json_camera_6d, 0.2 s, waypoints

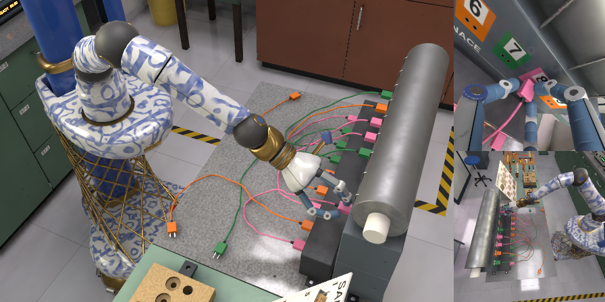R 247 112 957, 78 61 8, -29 48 -83, 28, tips 0 -25 146, 13 8 143, -20 15 146. Base. Camera 1754, -6 -68 -73
{"arm": {"position": [0.247, 0.112, 0.957], "rotation": [0.547, -0.629, -0.553, -0.292, 0.475, -0.830], "gripper": 0.028, "thumb": [0.000, -0.025, 0.146], "index": [0.013, 0.008, 0.143], "middle": [-0.020, 0.015, 0.146]}, "base": [0.000, 0.000, 0.000]}

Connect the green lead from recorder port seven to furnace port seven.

{"arm": {"position": [0.221, 0.097, 0.957], "rotation": [0.547, -0.619, -0.564, -0.321, 0.467, -0.824], "gripper": 0.034, "thumb": [0.000, -0.026, 0.146], "index": [0.020, 0.011, 0.146], "middle": [-0.022, 0.013, 0.147]}, "base": [0.000, 0.000, 0.000]}
